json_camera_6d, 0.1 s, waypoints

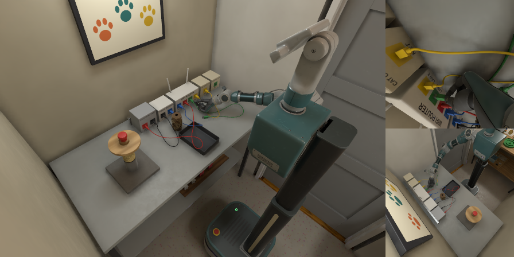R 19 -172 1428, -97 -19 16, -2 68 73, 0, tips 15 44 124, 17 53 124, 6 43 70, -10 41 62, -21 39 56. Base. Camera 961, 2 -69 -73
{"arm": {"position": [0.019, -0.172, 1.428], "rotation": [0.248, -0.708, 0.661, -0.018, 0.679, 0.734], "gripper": 0.000, "thumb": [0.015, 0.044, 0.124], "index": [0.017, 0.053, 0.124], "middle": [0.006, 0.043, 0.070], "ring": [-0.010, 0.041, 0.062], "little": [-0.021, 0.039, 0.056]}, "base": [0.000, 0.000, 0.000]}

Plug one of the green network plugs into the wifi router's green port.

{"arm": {"position": [0.015, -0.177, 1.429], "rotation": [0.252, -0.705, 0.663, -0.024, 0.680, 0.732], "gripper": 0.000, "thumb": [0.016, 0.049, 0.122], "index": [0.017, 0.048, 0.123], "middle": [0.006, 0.043, 0.070], "ring": [-0.010, 0.041, 0.062], "little": [-0.021, 0.039, 0.056]}, "base": [0.000, 0.000, 0.000]}
